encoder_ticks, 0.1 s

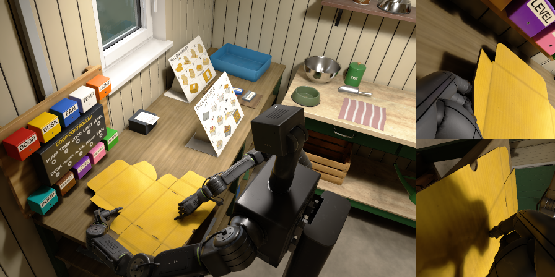R joints 44 46 -86 117 16 -34 -10, 436 -49 10, 62 0 -78, 0 100 0, 62, tips 12 -11 103, 13 89 104, 5 37 63, -9 34 56, -18 32 51. L joints 47 27 -52 45 125 -40 19, 664 139 53, 3 -98 -18, -89 -11 44, 62, tips 13 11 103, 11 -90 103, 5 -37 63, -9 -34 56, -18 -33 50. Torso joints 796. Base. Camera -116 712 1210, 39 -66 -64, -83 -55 6
2554,2574,1071,3377,2225,1659,1936,62,12,-11,103,13,89,104,5,37,63,-9,34,56,-18,32,51,2588,2354,1457,2554,3467,1593,2261,62,13,11,103,11,-90,103,5,-37,63,-9,-34,56,-18,-33,50,796,0,0,2048

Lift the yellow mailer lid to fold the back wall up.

2550,2569,1065,3362,2228,1668,1934,47,30,-2,105,23,91,103,5,36,63,-9,34,56,-17,32,51,2511,2368,1555,2626,3554,1586,2153,61,12,10,103,14,-89,104,5,-37,63,-9,-33,56,-17,-33,50,795,0,0,2048
